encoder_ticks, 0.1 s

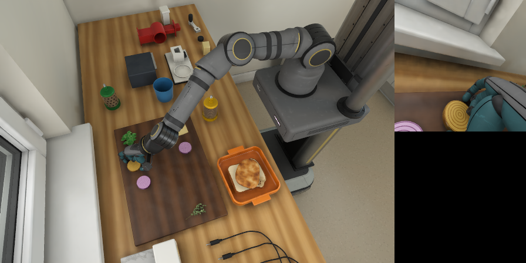R joints 7 75 41 59 86 -45 -68, 691 106 16, 20 22 -96, 74 -67 0, 34, tips 13 7 93, 13 71 94, 5 37 62. Torso joints 521. Base. Camera 584 506 800, -15 -51 -85, -96 29 0
2126,2900,2514,2725,3023,1534,1271,34,13,7,93,13,71,94,5,37,62,521,0,0,2048

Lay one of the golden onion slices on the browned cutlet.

2124,2904,2511,2722,3020,1536,1275,35,14,7,92,13,71,94,5,37,63,521,0,0,2048
